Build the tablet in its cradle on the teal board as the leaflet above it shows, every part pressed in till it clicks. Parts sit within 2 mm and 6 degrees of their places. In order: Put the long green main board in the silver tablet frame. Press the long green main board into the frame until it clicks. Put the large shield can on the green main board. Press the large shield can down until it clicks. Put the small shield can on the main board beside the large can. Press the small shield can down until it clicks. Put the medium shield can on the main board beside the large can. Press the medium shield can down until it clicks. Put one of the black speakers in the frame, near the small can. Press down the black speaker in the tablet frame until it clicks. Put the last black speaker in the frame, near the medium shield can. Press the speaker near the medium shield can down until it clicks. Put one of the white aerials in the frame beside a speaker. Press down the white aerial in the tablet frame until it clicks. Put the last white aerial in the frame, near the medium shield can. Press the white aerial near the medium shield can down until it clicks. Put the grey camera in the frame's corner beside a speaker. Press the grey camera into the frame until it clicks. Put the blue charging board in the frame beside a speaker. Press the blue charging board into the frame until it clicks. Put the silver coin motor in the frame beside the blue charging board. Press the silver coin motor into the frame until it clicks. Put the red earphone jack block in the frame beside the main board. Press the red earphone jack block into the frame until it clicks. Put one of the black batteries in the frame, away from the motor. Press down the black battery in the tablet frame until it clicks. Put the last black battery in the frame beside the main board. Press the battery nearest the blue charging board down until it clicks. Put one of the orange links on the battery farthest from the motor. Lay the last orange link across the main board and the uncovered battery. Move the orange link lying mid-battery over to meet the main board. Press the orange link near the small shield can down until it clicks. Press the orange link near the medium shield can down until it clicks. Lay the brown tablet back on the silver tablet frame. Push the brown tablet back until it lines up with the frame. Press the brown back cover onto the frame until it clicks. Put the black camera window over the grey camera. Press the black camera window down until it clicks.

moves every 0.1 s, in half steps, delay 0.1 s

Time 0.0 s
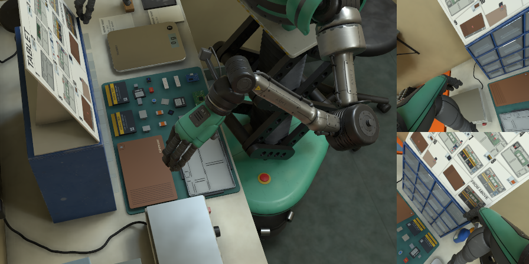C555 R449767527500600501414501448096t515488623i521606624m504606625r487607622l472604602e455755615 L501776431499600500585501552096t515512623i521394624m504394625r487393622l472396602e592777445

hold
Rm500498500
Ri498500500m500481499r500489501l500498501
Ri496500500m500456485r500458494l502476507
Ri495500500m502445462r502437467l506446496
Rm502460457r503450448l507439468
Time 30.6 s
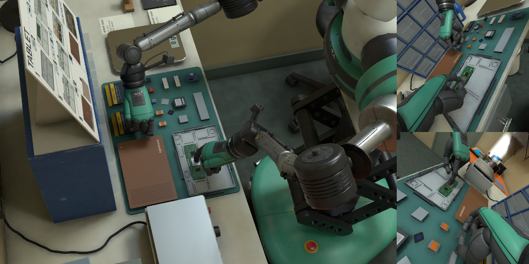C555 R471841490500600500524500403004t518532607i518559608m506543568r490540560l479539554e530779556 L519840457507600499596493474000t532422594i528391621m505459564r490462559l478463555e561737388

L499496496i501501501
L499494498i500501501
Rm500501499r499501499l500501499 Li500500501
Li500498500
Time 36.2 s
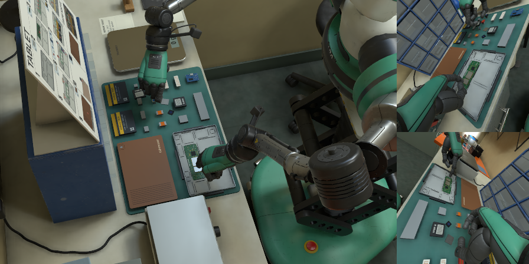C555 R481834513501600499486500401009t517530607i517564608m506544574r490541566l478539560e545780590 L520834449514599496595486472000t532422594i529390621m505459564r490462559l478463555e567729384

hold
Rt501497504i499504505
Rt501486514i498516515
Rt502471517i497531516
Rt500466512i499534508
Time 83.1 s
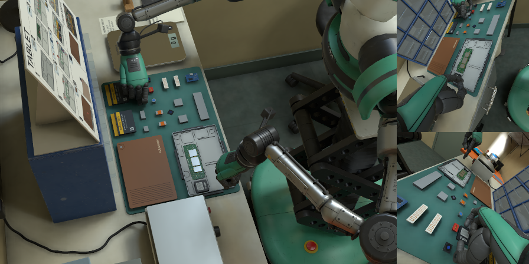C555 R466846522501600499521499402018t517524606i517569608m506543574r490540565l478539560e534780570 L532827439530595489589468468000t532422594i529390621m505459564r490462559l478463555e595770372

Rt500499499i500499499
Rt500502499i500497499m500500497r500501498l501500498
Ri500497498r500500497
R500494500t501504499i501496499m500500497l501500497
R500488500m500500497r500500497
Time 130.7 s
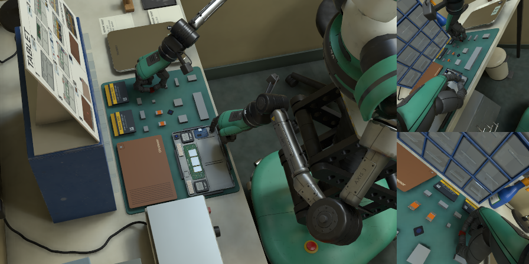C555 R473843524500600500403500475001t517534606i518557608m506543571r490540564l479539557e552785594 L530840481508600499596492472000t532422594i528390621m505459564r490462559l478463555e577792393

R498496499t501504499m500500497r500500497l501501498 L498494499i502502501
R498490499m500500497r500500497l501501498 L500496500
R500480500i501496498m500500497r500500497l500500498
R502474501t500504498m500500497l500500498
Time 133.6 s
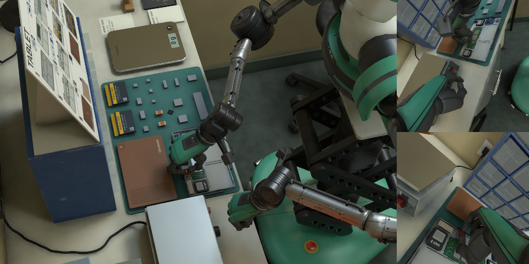C555 R499842454500600500403500477002t518534606i519557608m506544565r490542557l478542552e543798543 L539827411530595489589468468000t532422594i529390622m505459564r490462559l478463555e615751366

R502504501
R501510502
R499510502
R499506502
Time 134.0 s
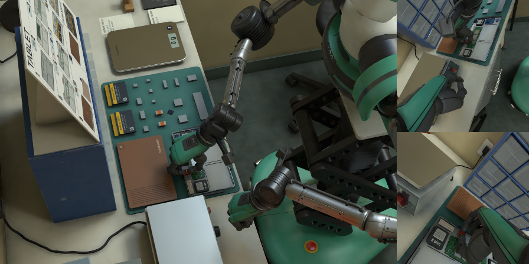C555 R499844455500600500403500477002t518534606i519557608m506544565r490542557l478542552e544799544 L539827411530595489589468468000t532422594i529390622m505459564r490462559l478463555e615751366

R500502500
hold
hold
Rt500502499i500498500
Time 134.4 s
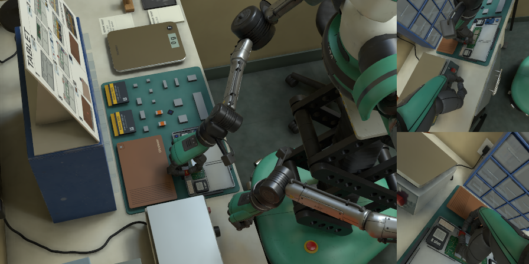C555 R499844455500600500403500477002t518534607i519557607m506544565r490542557l478542552e544799544 L539827411530595489589468468000t532422594i529390622m505459564r490462559l478463555e615751366

Rt500501500i500500501
Rt500499500i500501500
R500500500t500498500i500502500
R500490500t500497500i500503500
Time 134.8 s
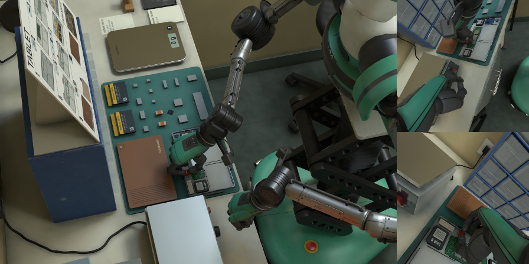C555 R499844455500600500403500477003t518533607i519557607m506544565r490542557l478542552e544799544 L539827411530595489589468468000t532422594i529390622m505459564r490462559l478463555e615751366

R497478503t500496500i499504500 L498500506
R480476526t500492500i499510500m500499503r500499502l500499502 L491500533501498504500
R462482554t499488501i498514500m500500506r500499504l501497503 L483500562502496507500
R448488575t498485504i498517502m500500506l501498504e487486563 L471502581504496509500
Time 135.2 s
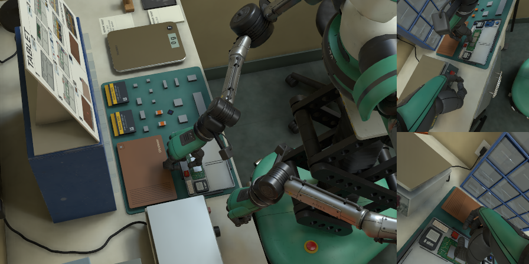C555 R495840460500600500403500477016t517525607i518568607m506544568r490541559l478540554e542798548 L537827418528596490590470469000t532422594i529390622m505459564r490462559l478463555e612754367

R442492584t498489503i498512503m500500505l500500502 L462502587503498511500e439554512
R441492587500498500500m500500504r500500502l500500502 L450504584503498511500e429556518
R441494587l501499503 L441506577503496511500
R439496587r500500502l501499503 L435510569504496509500
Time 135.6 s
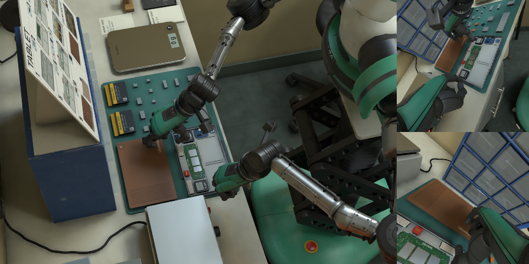C555 R482838478500600500403500476033t515514610i516580610m506544574r490541562l479539557e541794563 L526828436521598493593478471000t532422594i529390622m505459564r490462559l478463555e598766370

R441496585r500500502 L430512558504498509500
R441496585 L439520541503498511500
R441498587r500500502 L456524525501498511500
R441498585e500476544 L478516511502498507500
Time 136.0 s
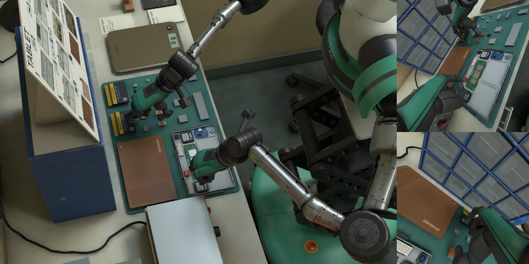C555 R468838499500600500403500476033t515514610i516580610m506544574r490541565l479539559e542791573 L513833446514599496595485472000t532422594i529390622m505459564r490462559l478463555e587776377

R441500585500498500500r500499501
R441500585 L501500498
R444502584 L501500498499500502500
R454506570
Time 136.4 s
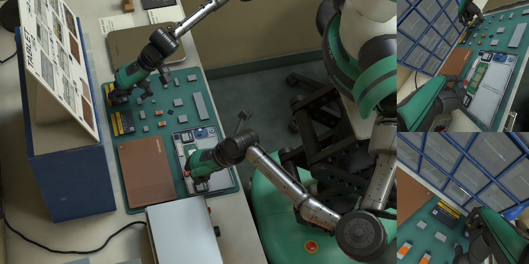C555 R457838515501600500403501475033t515514610i516580610m506544574r490540566l479539559e542786580 L513833446513599496595486472000t532422594i529390622m505459564r490462559l478463555e587776377

R465508553
R482506526
R493502509
hold
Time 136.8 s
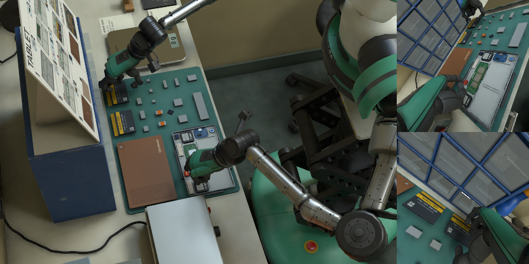C555 R452839522501600500403501475033t515514610i516580610m506544574r490540566l479539559e542785581 L513833445513599496595487472000t532422594i529390622m505459564r490462559l478463555e587776377

hold
R500508500 L502514501
R500516500 L502526501
R500518500 L501526502
R502514499 L500518500
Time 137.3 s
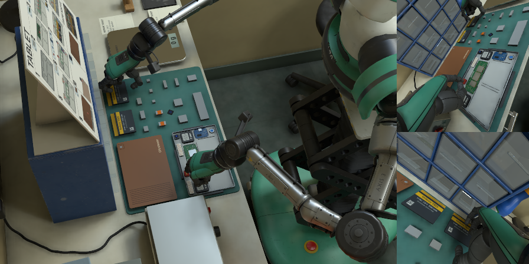C555 R452842522501600500403501476033t515514610i516580610m506544574r490540566l479539559e542786581 L513837446513599496595486472000t532422594i529390622m505459564r490462559l478463555e587778378

R508510500 L500510500
R515508504i500501501 Li500499499
R519508505i500500501
R519508505
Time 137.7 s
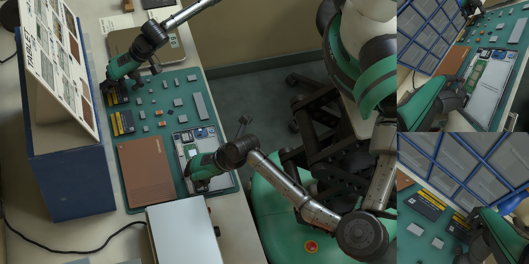C555 R454842522499600499403499475034t515514610i515581610m506544574r490540566l479539559e544786583 L513838446512599497595488472000t532422594i529389621m505459564r490462559l478463555e587778378

R513508504 Li500501500
R507506504
R499500502
R494492500
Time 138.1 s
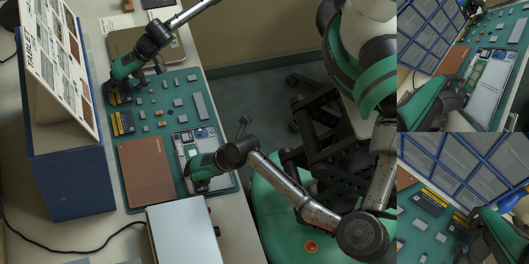C555 R456842523500600500403500475034t515514610i515581610m506544574r490540566l479539559e544787584 L513838446512599497595488472000t532422594i529389621m505459564r490462559l478463555e587778378

R485488496i500499502
R477486494i500499501
R485492496i500500499 Li500501501
R494496498i500500499
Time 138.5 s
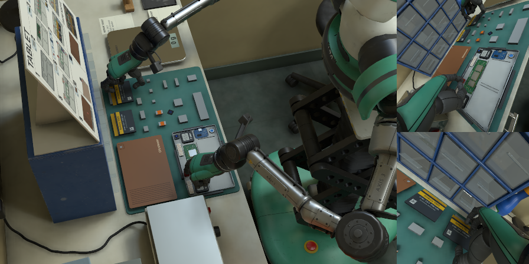C555 R452840522500600500403500475034t515514610i515580611m506544574r490540566l479539559e542786581 L513838446512599497595488472000t532422594i529390621m505459564r490462559l478463555e587778378

hold
Li499501500
L501506498
R500508500 L502514499
R500516500 L503522497
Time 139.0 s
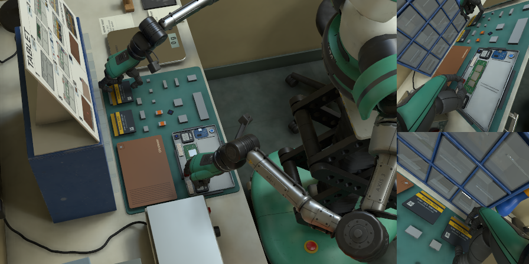C555 R452840522500600500403500476034t515514610i515580610m506544574r490540566l479539559e542786581 L512838446511599497595488472000t532422594i528390621m505459564r490462559l478463555e587778378

R501518498e499498498 L505530497
R499512498 L503534497i500502501
R498508499 L504534495
R498508499501500498500 L504530495i501502501
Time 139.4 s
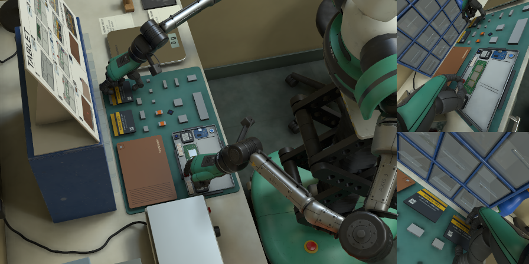C555 R453843522500600500403500475034t515514610i515580610m506544574r490540566l479539559e542786581 L513839446507600499596493472000t532422594i528390621m505459564r490462559l478463555e589778378

L503512497
L501496498
L498494499
R499502502 L500498500
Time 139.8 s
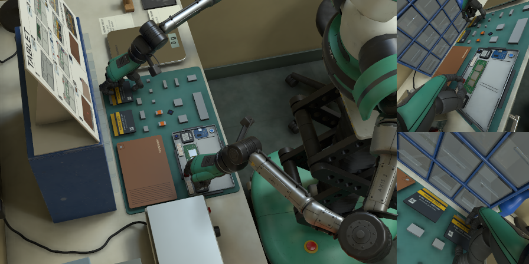C555 R452843522501600500403501475033t515514610i516578610m506544574r490540566l479539559e542786581 L512838446511599497595488472000t532422594i529391621m505459564r490462559l478463555e588778378

Ri499503501 Li500502501
hold
Ri499503501
Rt501503497i501498498
R500506500t501504497i501496498 Li499503501
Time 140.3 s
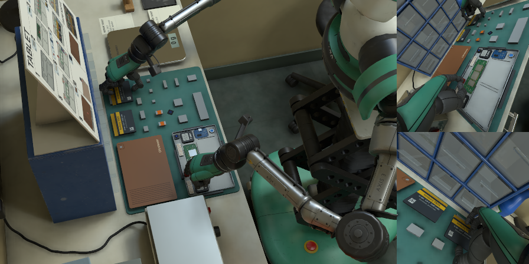C555 R453843522501600500403501475033t515514610i515579610m506544574r490540566l479539559e542786581 L513838446512599497595487472000t532422594i529390621m505459564r490462559l478463555e587778378

R500508500t501504497
Rt500504499i500496500
R500504500t500501500i500499500
Rt500503499i500497499m500500499
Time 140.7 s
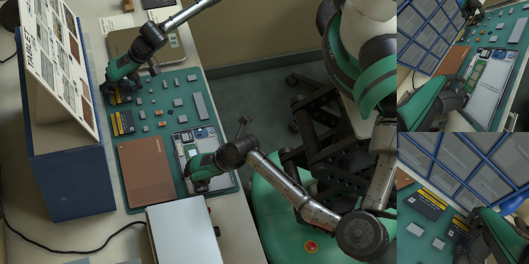C555 R453844522501600500403501475028t516517607i516577607m506544574r490540566l479539559e542786580 L513838446512599497595487472000t532422594i529390621m505459564r490462559l478463555e587778378

Rt500504499i501496499m500500497r500500498l500501498
Rr500500497
R500502500m500500497l500500497
R500498500m500500497r500500497l500500498
R500490500
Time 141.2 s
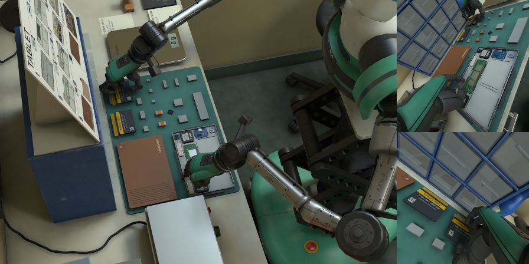C555 R453843522501600500403501475028t516518607i516577608m506544569r491540562l479539556e542786581 L513838446512599497595487472000t532422594i529390621m505459564r490462559l478463555e587778378

R498476499 Li499503502
R498468499t500504499i500495498m500500498r499501498l500501498
R500476500t500505499i500493498m500500497
Li500502501
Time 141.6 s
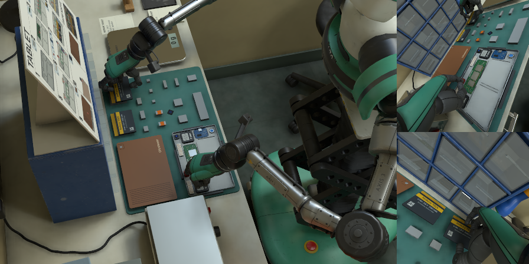C555 R453839522501600500403501475028t516518607i516577608m506544567r490541560l478540554e542784581 L513838446512599497595487472000t532422594i529390622m505459564r490462559l478463555e587778378

Rt500506498i501492498m500500497r500501498l501501498
Li500503501
R504498493 L501500498i500501500
R526494472m500501498r500501498l500501498 L501488498
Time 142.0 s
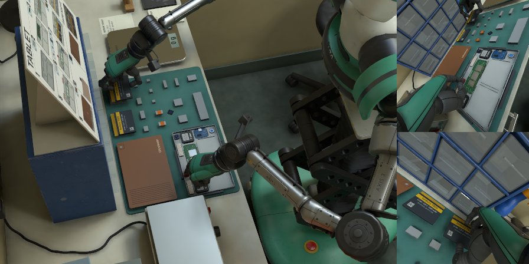C555 R453838521501600500403501476028t517518607i516577608m506544564r490542558l479541552e542784582 L513838446512599497595487472000t532422594i529391622m505459564r490462559l478463555e587778378

R552490448 L505474497499500498500
R570492434 L526466488499500496500i500500499
R576494426 L546464475498502493500i500499499
R579496422 L559472458498504491500
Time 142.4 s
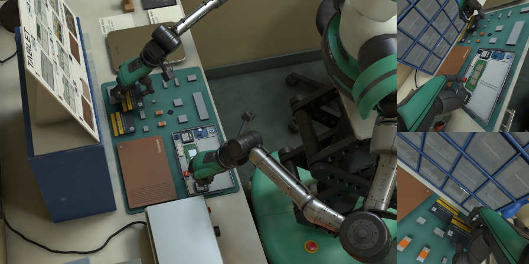C555 R466837509501600500403501476028t517518607i516577608m506545563r490542556l478542551e544788581 L518832443515599496595484472000t532422594i529391622m505459564r490462559l478463555e591774375

R578498422e501518480 L565480445496504491500
R578500422e499518473 L561486436496502491500
R578500422e501522467 L555490430499502489500
R579502424e502524461 L548492424499502489500
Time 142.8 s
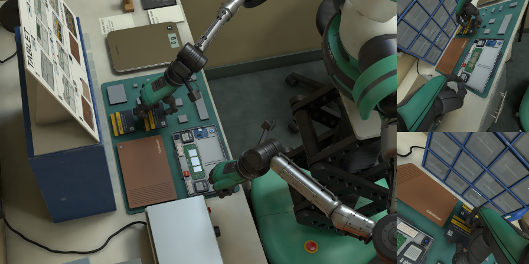C555 R485837490501600500403501476028t517518607i516577608m506545563r490542556l478542551e544792575 L532828428522597493593477470000t532422594i529391621m505459564r490462559l478463555e604762368

R579502424500500500500e502524455 L543494420496502491500
R577502424e502524449 L535496416496502491500
R578504422e503524443 L529498419498504491500
R578504422 L519498431498504491500
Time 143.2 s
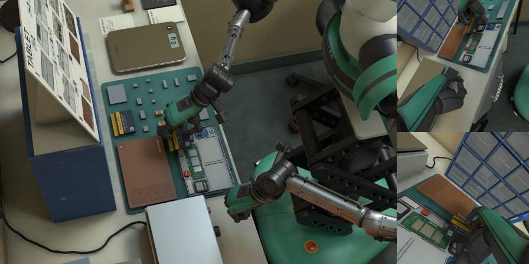C555 R499837475500600500403500476028t517518607i516577608m506545563r490542556l478542551e545797564 L539828413527596491591472469000t532422594i529391621m505459564r490462559l478463555e616750366

R577504424 L512496449498502491500
R579508424 L505498472
R576510428
R560512440
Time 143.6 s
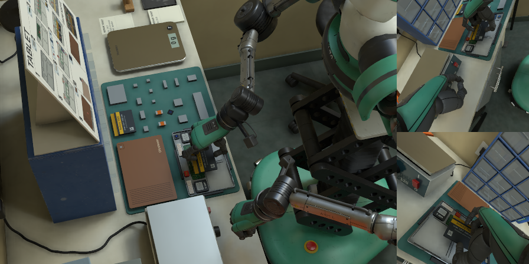C555 R517839457500600500403500475028t517518607i516577608m506545563r490542556l478542551e547802550 L540827406530595490589468468000t532422594i529391621m505459564r490462559l478463555e619747367

R543512458e508506463
R522508479
R506502493
hold
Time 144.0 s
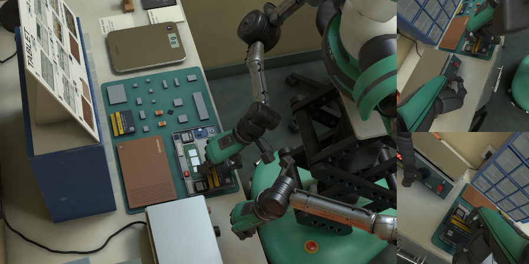C555 R521841453500600500403500475028t517518607i516577608m506545563r490542556l478542551e548803545 L540827406530595490589468468000t532422594i529391621m505459564r490462559l478463555e619747366

hold
R502502501500498500500
R502508501500496500500
R499512502
R499512502t498506499
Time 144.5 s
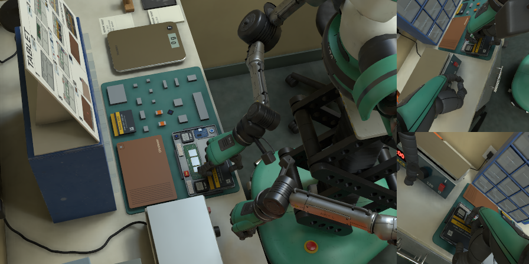C555 R521843454501600500404501474028t517518607i516577608m506545563r490542556l478542551e549803545 L540827406530595490589468468000t532422594i529391621m505459564r490462559l478463555e619747366

R500510500
R500506500
R500502500
hold
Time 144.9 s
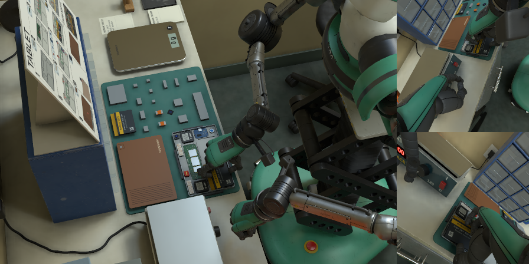C555 R521844453501600500404501474029t515517607i516577608m506545563r490542556l478542551e549804546 L540827406530595490589468468000t532422594i529391621m505459564r490462559l478463555e619747366

hold
R500502500499506502500
R502500501499510502500
R502500501500508500500
Rt501507498
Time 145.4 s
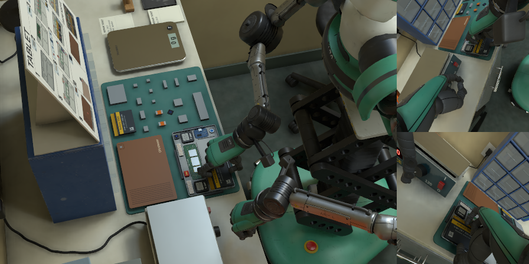C555 R522844454500600500402500479029t514517607i516577608m506545563r490542556l478542551e550804545 L540827406530595490589468468000t532422594i529391621m505459564r490462559l478463555e619747366

hold
hold
R500502500t501503499i501496499
Rt499500500i500499500 L501500498498500499500
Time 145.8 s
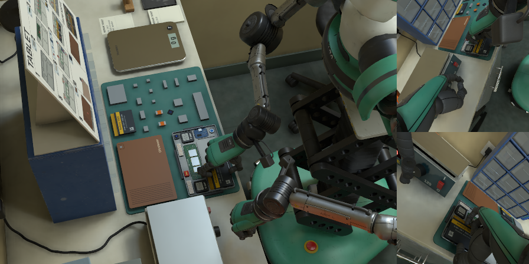C555 R522844454500600500402500479028t515518607i516577608m506545563r490542556l478542551e550804544 L540827406530595490589468468000t532422594i529391621m505459564r490462559l478463555e619747367

Rt499498500i500501500
R500498500i499502500
R500488500t499497502i499503502
R495478503t500496503i499503503 L500498506
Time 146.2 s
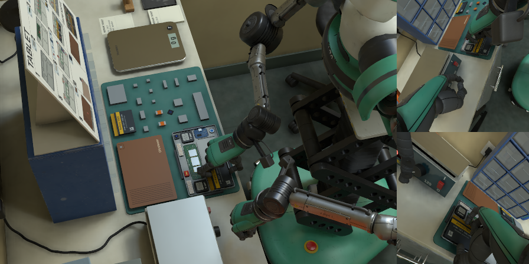C555 R522842454500600500402500479032t514516608i515580609m506545563r490542556l478542551e550804544 L540827405531595489589467469000t532422594i529391621m505459564r490462559l478463555e618747366

R474476518m500499504r500499502l500498503 L496500528503500505500
R449482534m500499506r500498506l500499503 L491502556504498509500
R431488547m500500506l501498506e478482544 L488506575504496509500
R423492554498498499500t501500500m500500506l500499504e478480550 L485506583502496509500
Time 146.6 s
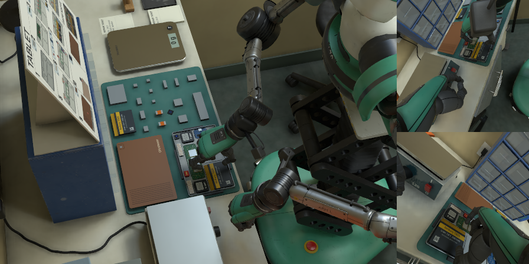C555 R510839461500600500402500479035t514513610i515581611m506544569r490540562l479540556e547802550 L538828418526596492591473470000t532422594i529391621m505459564r490462559l478463555e615751366

R419494554m500500505r500500502l500500503e480480549 L485506585501498511500
R419494554500498500500m500499504r500500502l500500502 L487506586503498511500
R421494553r500500502 L487510586504498509500
R421496555r500500502 L486512581504496509500e448552517
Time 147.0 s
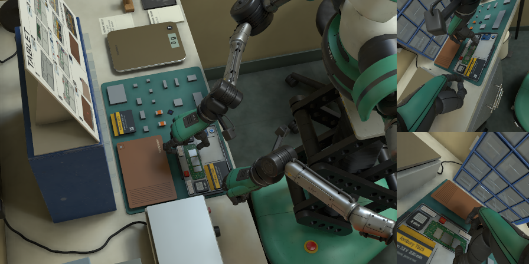C555 R495838471501600500403500477034t515513610i515581611m506543574r490540564l478540558e543797559 L535830434520598494593479471000t532422594i529391621m505459564r490462559l478463555e606762368

R421498555r500500502l500500501 L490518568503496511500
R419498554 L493518548503498511500
R421500555500498500500 L499514525
R421500555l501499501
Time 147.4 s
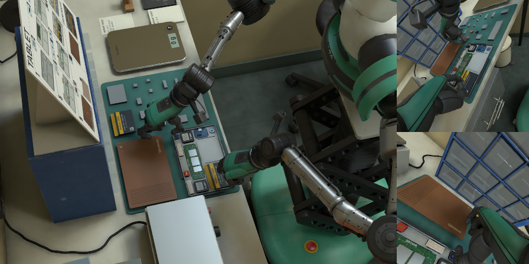C555 R478838483501600500403501477034t515513610i515581611m506543574r490540566l478540559e541793565 L533833445514599496595486472000t532422594i529391621m505459564r490462559l478463555e600770371

R421500555 L500500500
R424502552e487478511 L500500500
R436504545499498502500
R454508533
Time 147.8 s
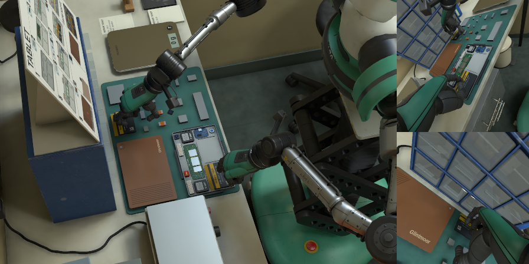C555 R462839494501600500403501476034t515513610i515581611m506543574r490540566l479539560e538789567 L533833445514599496595486472000t532422594i529391621m505459564r490462559l478463555e600770371

R474506518
hold
R500500500500500500500
hold
hold
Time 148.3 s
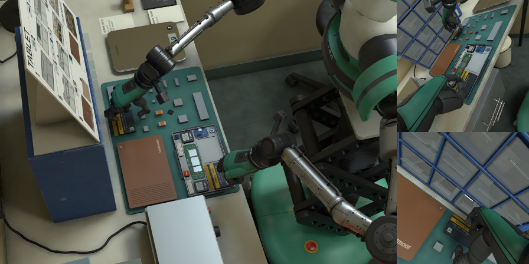C555 R459839496501600500403501475034t515513610i515581611m506543574r490540566l479539560e538789567 L533834445514599496595486472000t532422594i529391621m505459564r490462559l478463555e600770371

R502506499 L500512500
R502514499 L501526498
R500518500 L502526499
R500514500 L501518498
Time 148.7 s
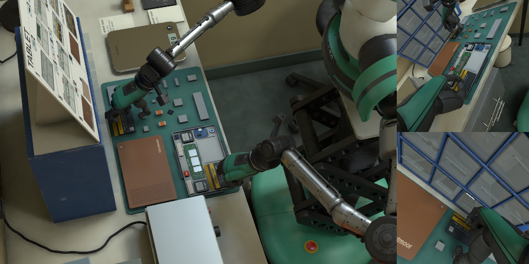C555 R459842496500600500403500475033t515513610i515580610m506543574r490540566l479539560e538789567 L533838444513599496595486472000t532422594i529391621m505459564r490462559l478463555e600771371

R508510502 L500510500
R515510504 L502506501500498500500
R519510505i500499500 L500506500i500499500
R519508507i500498500
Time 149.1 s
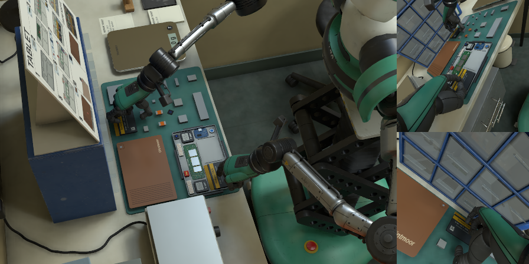C555 R461842496499600499403499475035t515513610i515582610m506543574r490540566l479539560e540790568 L534838445512599497595488472000t532422594i528391621m505459564r490462559l478463555e600771371

R513508506i500497500
R505506504i500497501
R498498499
R492490498 Li501498499
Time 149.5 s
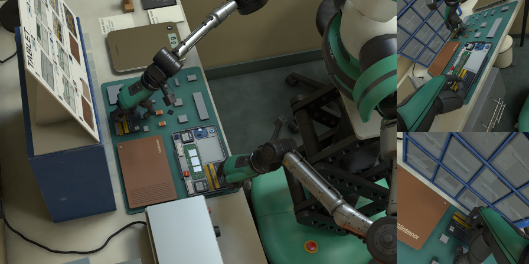C555 R462842497500600500403500475033t515513610i515580611m506543574r490540566l479539560e540790569 L533838445512599497595488472000t532422594i528391622m505459564r490462559l478463555e600771371

R485488496
R478488496i500501500
R485494496
hold
